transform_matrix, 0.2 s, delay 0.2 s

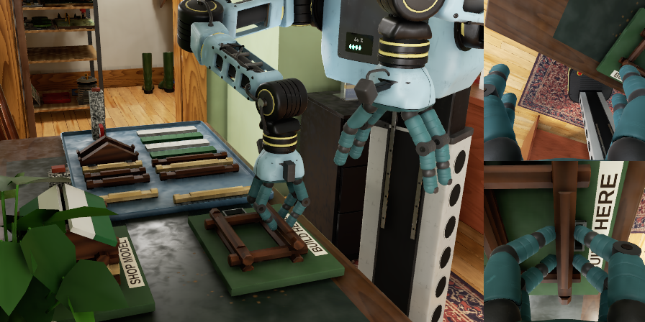R 419 3 57, 0 0 -100, -89 45 0, 14, tips 19 -15 130, 19 16 131, -19 15 130, -19 -15 130. L 508 264 254, 0 0 -100, 0 -100 0, 112, tips 19 66 131, 19 -66 131, -19 -66 131, -19 66 131. Base. Camera 1165 617 527, -68 -64 -35, -69 72 1
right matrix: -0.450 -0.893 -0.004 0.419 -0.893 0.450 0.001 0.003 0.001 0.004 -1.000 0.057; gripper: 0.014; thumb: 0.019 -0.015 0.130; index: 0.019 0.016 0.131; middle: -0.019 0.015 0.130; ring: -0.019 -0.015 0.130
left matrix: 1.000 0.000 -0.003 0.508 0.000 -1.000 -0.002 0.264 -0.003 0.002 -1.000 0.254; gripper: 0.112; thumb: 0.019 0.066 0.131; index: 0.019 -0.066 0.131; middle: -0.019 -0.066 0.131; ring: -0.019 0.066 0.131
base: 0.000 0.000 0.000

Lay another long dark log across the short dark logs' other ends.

right matrix: -0.444 -0.896 -0.010 0.418 -0.896 0.444 0.008 0.003 -0.003 0.012 -1.000 0.044; gripper: 0.000; thumb: 0.019 -0.004 0.126; index: 0.019 -0.002 0.124; middle: -0.019 -0.001 0.124; ring: -0.019 0.000 0.124
